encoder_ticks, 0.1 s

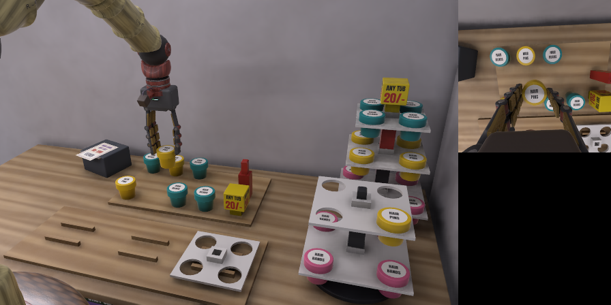R joints -13 32 25 69 0 54 4, 712 153 151, 1 0 -100, 15 -99 0, 56. Torso joints 259. Base. Camera -122 -487 618, 80 42 -43, 45 -89 -4
1906,2409,2332,2830,2050,2659,2092,56,259,0,0,2048

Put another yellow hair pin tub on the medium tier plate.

1942,2368,2325,2853,2049,2688,2057,53,259,0,0,2048
